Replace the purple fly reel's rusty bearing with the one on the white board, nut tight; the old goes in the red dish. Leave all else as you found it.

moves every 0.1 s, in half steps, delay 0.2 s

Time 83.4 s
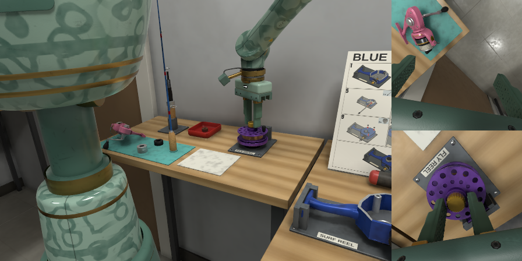C520 R536571446500600500437500578030e563464404 L408541473499600499400499498110e383501408

R500500500500392500500
R500498500502392501500
R498498499500392500500
R500500500500390500500e501492511
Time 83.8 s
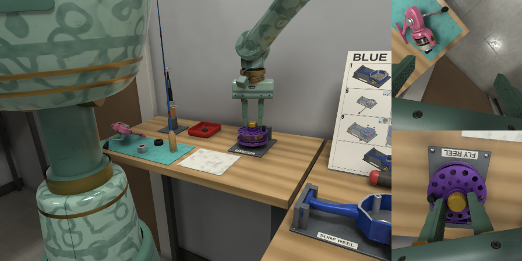C520 R536571446500600500400500506030e563463405 L408541473499600499400499498110e383501408

R500500500500390500500
R500498500502392501500
R500498500502392501500
R501500498500392500500
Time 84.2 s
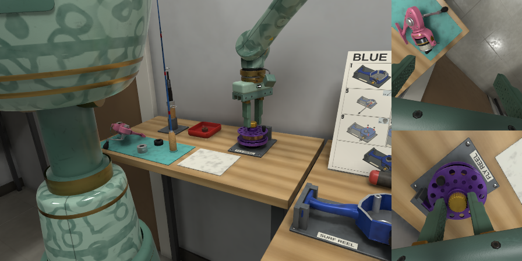C520 R536571446500600500429500430030e563462407 L408541473499600499400499498110e384502408

R500500497500390500500
R498500499502390501500
R500498500503390500500e499492510
R500498500501390498500
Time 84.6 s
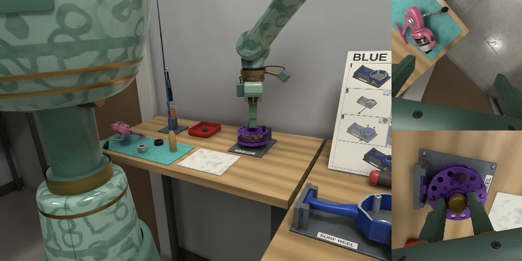C520 R536571446500600500504500400030e563461408 L408541473499600499400499498110e384502408

R499500502500390500500
R500500500500392500500
R501498498502392501500
R501498498502400501500
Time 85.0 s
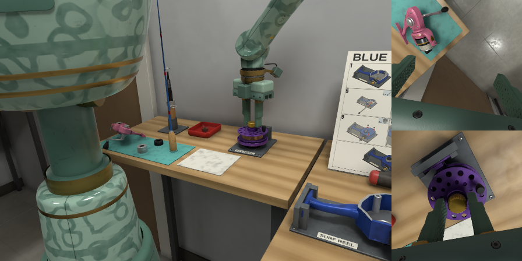C520 R536571446500600500577500436030e563460410 L408541473499600499400499498110e383502408

R500500500500438500500
R498500499500478500500
hold
R500500500500500500469
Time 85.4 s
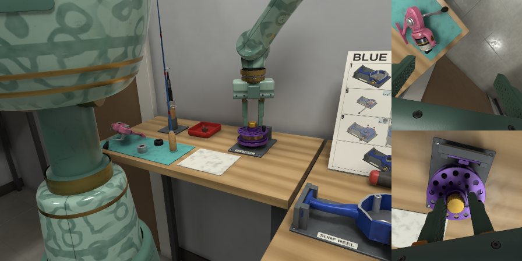C520 R537571446500600500599500490030e563459410 L408541473499600499400499498110e383502408

R500500500
hold
hold
R503498500500508500500
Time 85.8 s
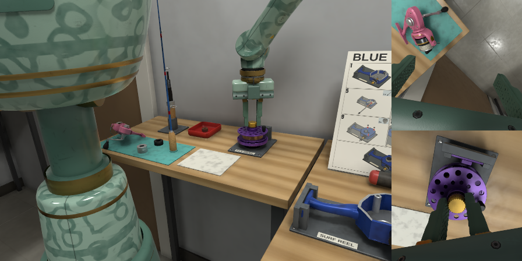C520 R536571446500600500600500491024e563460410 L408541473500600499400499498110e383502408

R503498500500548500500
R503498500498588499500
R501498498498606499500
R500498500498610499500
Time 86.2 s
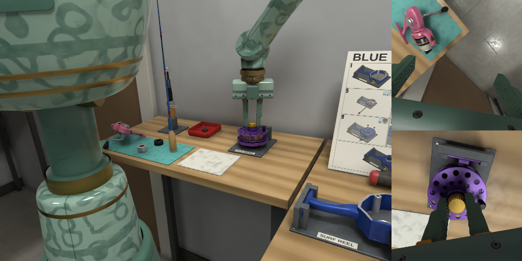C520 R536571446500600500594500466024e563460410 L408541473499600499400499498110e383502408

R500498500498608499500
R500498500498610499500e500502500
R500498500498610499500
R500500500498608499500
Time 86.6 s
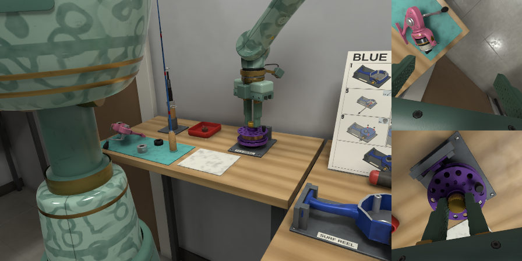C520 R536571446500600500538500408024e563461408 L408541473499600499400499498110e383502408

R500498500498608499500
R502498501497610500500
R500498503497610500500
R500498503498608499500
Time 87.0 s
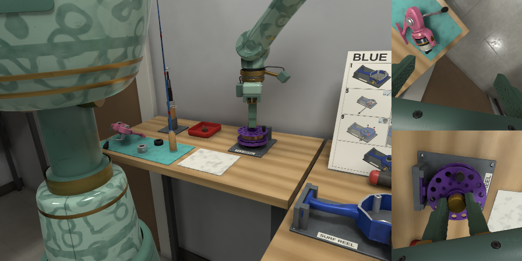C520 R536571446500600501457501410024e563462406 L408541473499600499400499498110e384502408

R500500503500608500500
R500500503500610500500
R500498503500610500500
R502498504500608500500e500500500
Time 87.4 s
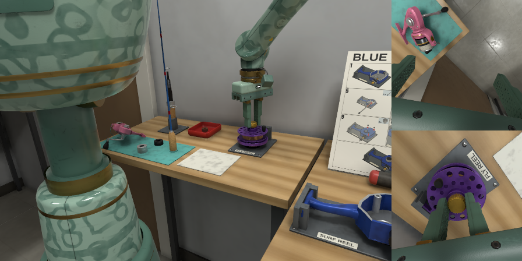C520 R536571446500600500404500471024e563464405 L408541473500600499400500498110e383502408

R502498504500608500500
R502498504500610500500
R503500503500610500500
R503500503500610500500
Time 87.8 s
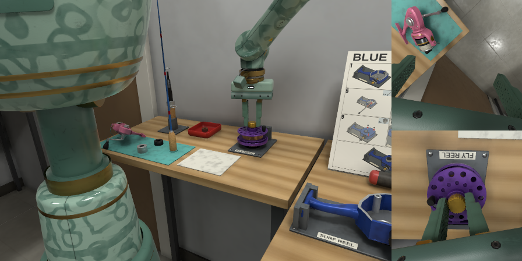C520 R536572446500600500415500552024e563464404 L408541473500600499400500498110e383502408

R503498503500610500500
R503498503498608499500
R503498503498608499500
R503498503500602497500
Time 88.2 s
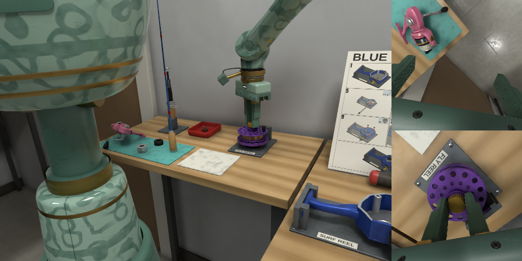C520 R536572446499600500481500598024e563466402 L408541473500600499400499498110e383502408

R504498501498564499500
hold
hold
hold
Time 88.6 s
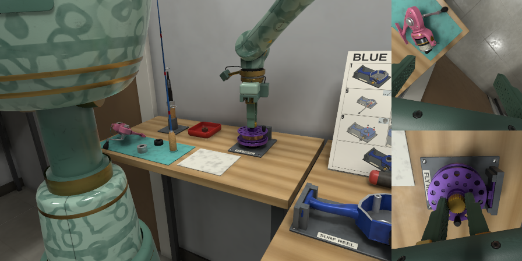C520 R536572446499600500540500592024e563466401 L408541473500600499400499498110e383502408

R504498501498500499510
R504498501498500499507
hold
R498500499500498500500
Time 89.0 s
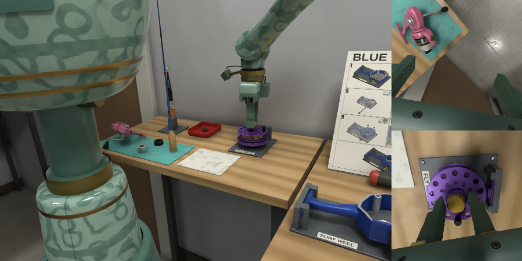C520 R537571446500600500540500592031e563466401 L408541473499600499400499498110e383502408

R496500499500474500500
R498500499500430500500e501492508
R500500500502400501500
R500500500502392501500
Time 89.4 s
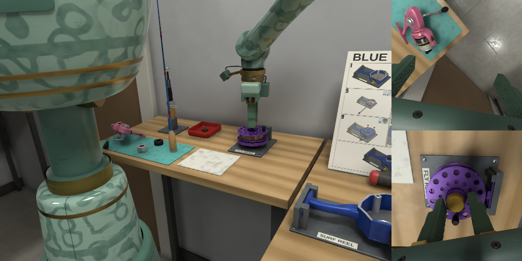C520 R536571446500600500516500599031e563466402 L408541473500600499400499498110e383502408

R498500499500392500500
R500498500501392498500
R500498500500390500500
R501500498500390500500
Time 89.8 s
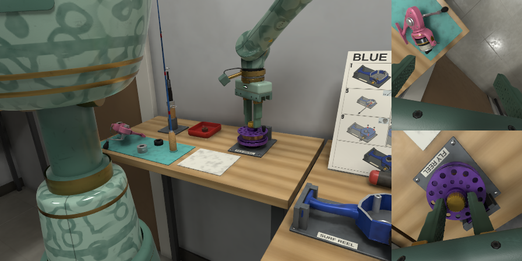C520 R536572446500600500438500578031e563465403 L408541473499600499400499498110e383501408

R500500500502392501500
R500500497502392501500e501490511
R500498500500392500500
R500498500500392500500
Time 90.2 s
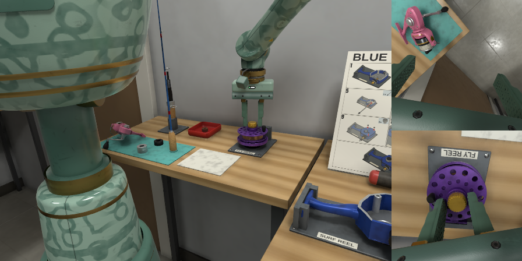C520 R536572446500600500400500506031e563463405 L408541473500600499400499498110e383501408

R498500499500390500500
R500498500502390501500
R501500498500390500500
R500500500501392498500
